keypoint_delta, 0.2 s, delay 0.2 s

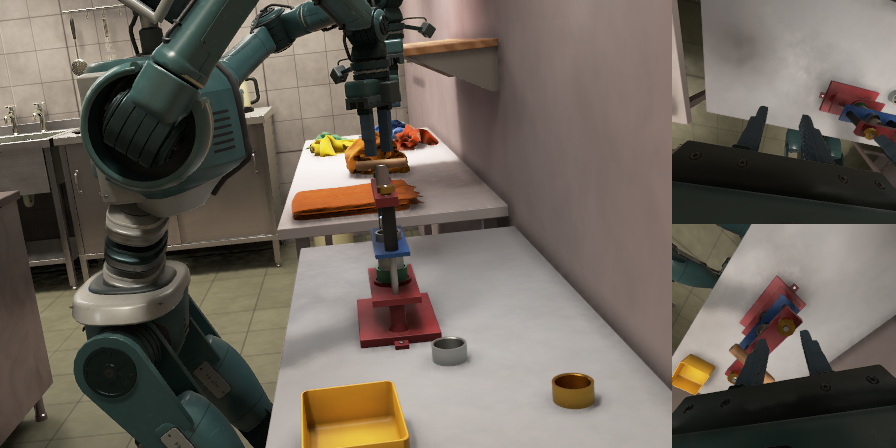R 55 191 1398, 0 100 -1, 57 1 82, 42. L 105 130 1627, 0 100 0, 1 0 -100, 42. Base. Camera 496, -2 22 97, 99 11 0

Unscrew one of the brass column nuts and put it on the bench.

R500524503476501532523501471 L500500500500500500500500500 B500500500
